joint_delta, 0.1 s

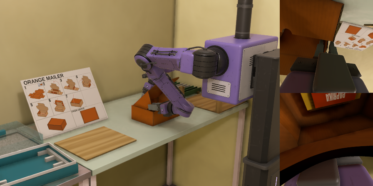R joints 80 16 75 58 72 62 26, 651 -69 873, 24 17 -96, -5 99 16, 69. L joints 92 5 35 113 -39 123 104, 489 64 923, 98 0 -19, 0 100 -1, 22. Torso joints 827. Base. Camera -733 1466 1554, 65 -70 -29, -73 -69 1

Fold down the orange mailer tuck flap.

R497501498503496495507500 L562450492598526523393500 B500500500
